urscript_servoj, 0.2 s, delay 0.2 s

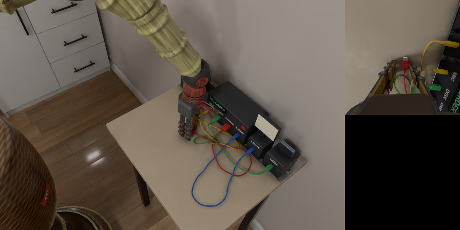R joints -23 48 30 71 4 31 -117, 624 257 23, -2 3 -100, 69 73 0, 40. Torso joints 330. Camera 541 -319 828, 2 63 -78, 100 -5 -1
servoj([-0.3935, 0.8383, 0.5220, 1.2388, 0.0617, 0.5467, -2.0419])
rq_move(178)
set_torso([0.330])

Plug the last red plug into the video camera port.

servoj([-0.3888, 0.8426, 0.5193, 1.2338, 0.0580, 0.5504, -2.0437])
